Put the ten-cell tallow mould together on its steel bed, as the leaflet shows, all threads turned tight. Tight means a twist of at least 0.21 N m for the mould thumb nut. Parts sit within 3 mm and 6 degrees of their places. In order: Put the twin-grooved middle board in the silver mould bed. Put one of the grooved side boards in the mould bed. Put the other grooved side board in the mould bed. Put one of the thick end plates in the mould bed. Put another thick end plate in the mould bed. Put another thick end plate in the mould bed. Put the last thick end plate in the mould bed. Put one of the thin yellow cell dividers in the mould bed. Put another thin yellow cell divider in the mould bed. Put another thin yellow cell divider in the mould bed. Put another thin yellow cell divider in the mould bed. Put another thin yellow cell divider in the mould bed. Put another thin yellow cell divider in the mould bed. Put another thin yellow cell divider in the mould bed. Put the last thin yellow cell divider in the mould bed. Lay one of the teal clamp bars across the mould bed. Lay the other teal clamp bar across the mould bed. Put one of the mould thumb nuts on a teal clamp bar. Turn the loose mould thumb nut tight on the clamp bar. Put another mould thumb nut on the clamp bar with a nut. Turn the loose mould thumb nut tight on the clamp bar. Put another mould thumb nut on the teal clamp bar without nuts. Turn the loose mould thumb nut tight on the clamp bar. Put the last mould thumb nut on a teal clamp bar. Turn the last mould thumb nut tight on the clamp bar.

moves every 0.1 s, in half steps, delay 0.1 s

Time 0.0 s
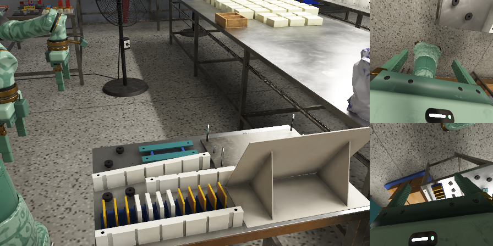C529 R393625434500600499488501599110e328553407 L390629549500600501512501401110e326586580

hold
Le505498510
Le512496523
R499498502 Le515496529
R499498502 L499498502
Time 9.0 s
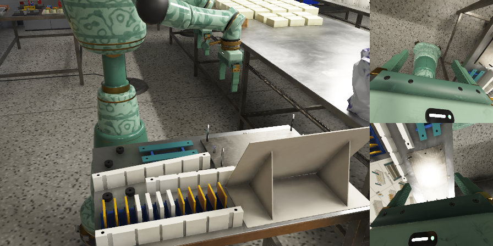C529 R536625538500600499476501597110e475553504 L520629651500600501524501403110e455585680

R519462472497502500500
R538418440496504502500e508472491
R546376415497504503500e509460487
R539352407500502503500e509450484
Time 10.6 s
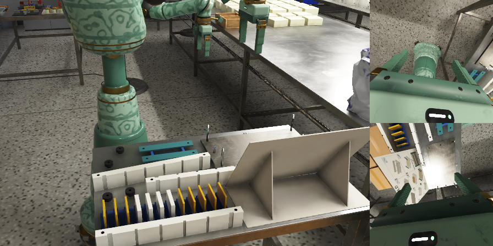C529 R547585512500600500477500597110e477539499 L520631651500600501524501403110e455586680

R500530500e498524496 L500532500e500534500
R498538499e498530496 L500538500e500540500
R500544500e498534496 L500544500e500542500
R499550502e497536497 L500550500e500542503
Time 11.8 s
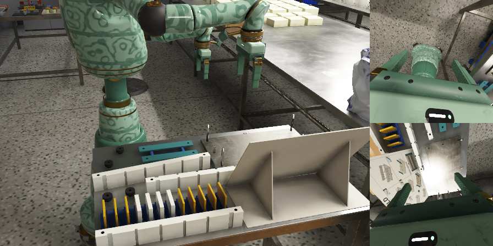C529 R547612512499600500477500597110e477560497 L520658651499600501524501403110e455612681

R499540502e500536497 L498540499e502542501
R499538502e501534498 L499538502e500542500
R500536500e500532497 L499536502e501542498
R500536500e500532497 L500538500e501542498
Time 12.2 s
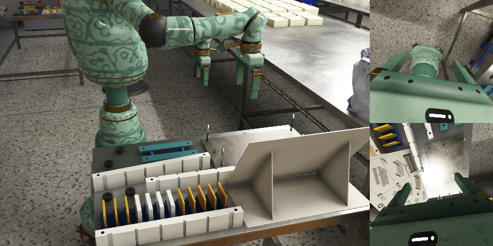C529 R547621512500600500477500597110e477568497 L520667651500600501524501403110e455622681

R499538502e500534497 L500538500e501542498
R499540502e500534497 L497540500e502542501
R500540500e501532498 L497540500e502542501
R500538500e501532498 L500540500e503542500
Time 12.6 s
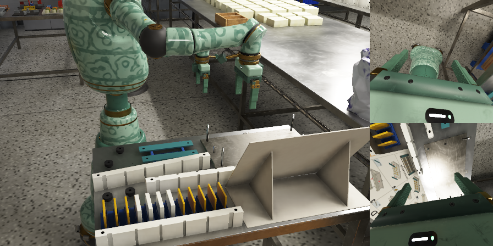C529 R547630512500600500477500597110e477575496 L520676651500600501523501403110e455631681

R500536500e500530497 L500538500e501542498
R498536499e500530497 L500536500e501542498
R497536500e500530497 L499536502e501542498
R499538502e501530498 L499538502e503542500
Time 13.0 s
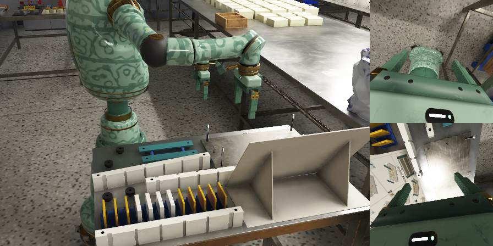C529 R547638512500600500477500597110e477582496 L520684651500600501524501403110e456641681

R500536500e501528498 L498538499e503542500
R500538500e501528498 L500538500e503542500
R499536502e501526498 L500534500499500502500e501542498
R497534500e501526498 L499534502e503544497
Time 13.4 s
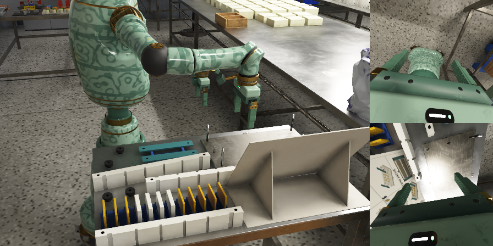C529 R547647512500600500477500597110e477589495 L520693651499600501524501403110e456650681

R500538500e501526498 L499538502e501546498
R500542500e503526500 L500542500e500546500
R500538500e501524498 L500540500e500546500
R498540499e501524498 L499540502e500546500
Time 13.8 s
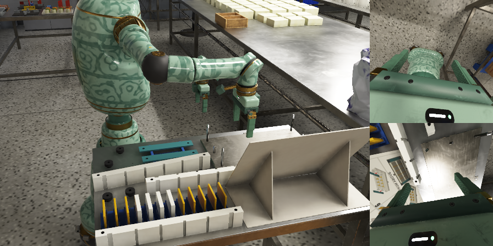C529 R547656512499600500477500597110e478594495 L520702651499600500524501403110e456660680

R498538499e501522498 L500538500e500546500
R499536502e501518498 L500536500e501546498
R499530502e501514498 L500532500e500546494
R497524500e500510500 L500524500e499542492
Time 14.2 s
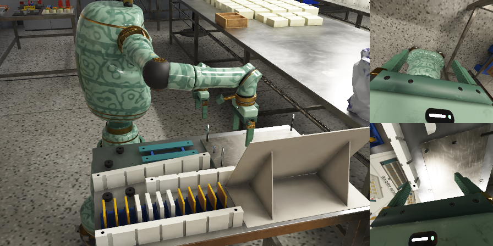C529 R547664512500600500477500597110e478599494 L520710651499600501524501403110e456671680

R498516499e500506500 L500516500501500498500e500530494
R500510500 L498510499e500514497
hold
R497500500
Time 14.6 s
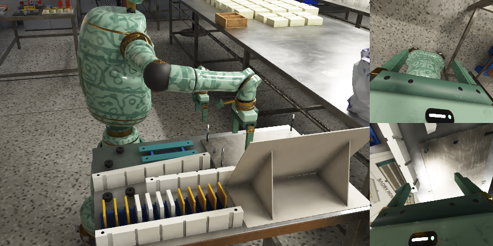C529 R547667512500600500477500597110e478601494 L520713651500600501524501403110e456677679

L499500502
hold
hold
R477502493500500500460
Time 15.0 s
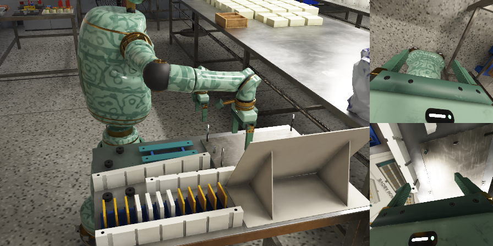C529 R547667512500600500477500597110e478600494 L520713651500600501524501403110e456677679

R450504484500500500460
R421504472501500498460
R403506460501500498460
R403506438500502500463 L500500500
